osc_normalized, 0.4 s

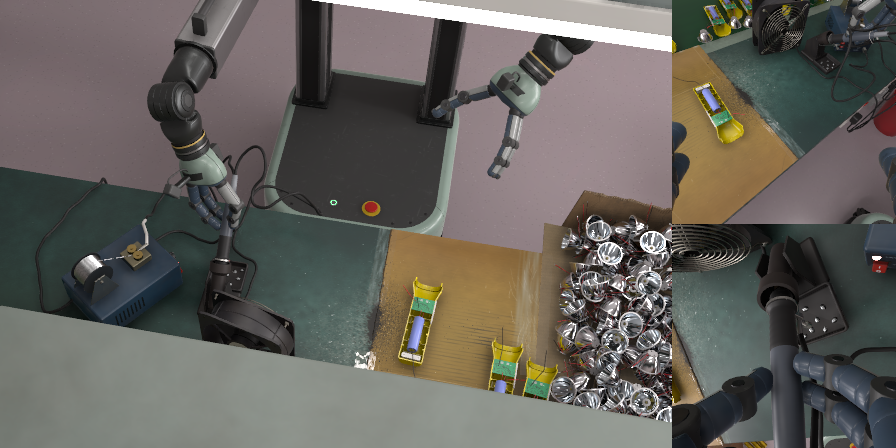R 739 -160 132, 25 37 -90, -33 -84 -44, 14, tips 0 -15 145, 12 14 144, -12 16 146. L 583 233 261, 52 -56 -65, -67 -73 9, 126, tips 0 75 145, 12 -74 147, -12 -74 147. Camera 1674 166 1501, -57 -8 -81, -18 98 3

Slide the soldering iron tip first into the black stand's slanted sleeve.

[0.034, 0.002, 0.047, 0.194, 0.127, -0.160, 1.00, 0.000, 0.020, -0.012, 0.000, -0.017, -0.009, 0.000, -0.025, -0.012, 0.000, 0.000, 0.000, 0.000, 0.000, 0.000, -1.00, 0.000, 0.000, 0.000, 0.000, 0.000, 0.000, 0.000, 0.000, 0.000]
